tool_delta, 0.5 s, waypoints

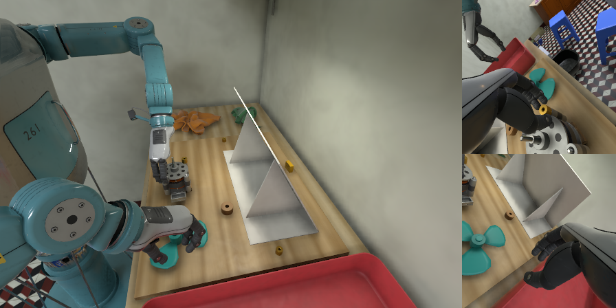R -99 381 221, 0 100 0, 82 0 57, 32, tips 15 23 124, 24 70 125, 6 70 126. L -191 433 482, 1 100 1, -17 -1 99, 19, tips 15 -30 124, 24 -64 125, 6 -64 125. Base. Camera 547, 0 60 80, 100 -1 0

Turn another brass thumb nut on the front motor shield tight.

R500500500t500500500i500500500m500500500 L502500500500502425501t500500500i500500500m500499500 B500500500
